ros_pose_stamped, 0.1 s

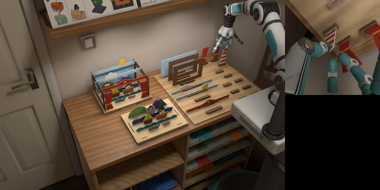R 724 -200 164, 0 0 -100, 100 0 0, 20, tips 0 -18 147, 113 -37 129, 11 15 147, -10 15 146, -111 -36 131. Base. Camera -556 977 1213, 69 -31 -66, -44 -90 -3
pose: {position: {x: 0.7241, y: -0.1996, z: 0.1640}, orientation: {x: -0.708, y: -0.707, z: -0.001, w: 0.003}}
gripper: {position: 0.0201}
thumb: {thumb_x: 0.0000, thumb_y: -0.0179, thumb_z: 0.1466}
index: {index_x: 0.1127, index_y: -0.0367, index_z: 0.1293}
middle: {middle_x: 0.0106, middle_y: 0.0149, middle_z: 0.1468}
ring: {ring_x: -0.0104, ring_y: 0.0146, ring_z: 0.1463}
little: {little_x: -0.1107, little_y: -0.0360, little_z: 0.1312}
base: {forward: 0.0000, left: 0.0000, turn_left: 0.000}

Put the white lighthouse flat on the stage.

pose: {position: {x: 0.7270, y: -0.2092, z: 0.1533}, orientation: {x: -0.708, y: -0.706, z: 0.000, w: -0.001}}
gripper: {position: 0.0207}
thumb: {thumb_x: 0.0000, thumb_y: -0.0174, thumb_z: 0.1459}
index: {index_x: 0.1126, index_y: -0.0367, index_z: 0.1294}
middle: {middle_x: 0.0113, middle_y: 0.0152, middle_z: 0.1472}
ring: {ring_x: -0.0102, ring_y: 0.0146, ring_z: 0.1468}
little: {little_x: -0.1133, little_y: -0.0364, little_z: 0.1286}
